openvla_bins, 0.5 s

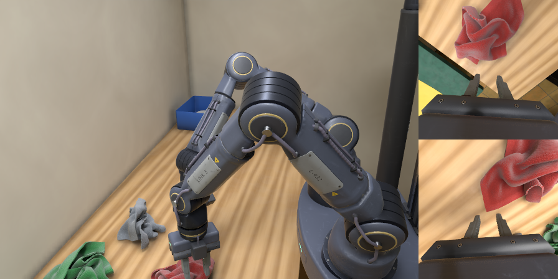R -50 272 1147, 0 93 37, -75 25 -62, 36. L -30 322 909, 5 91 41, 94 -19 30, 38. Base. Camera 809, -5 -91 -41

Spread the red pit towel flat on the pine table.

131 134 125 128 118 123 84 128 130 129 128 132 129 88 128 128 128
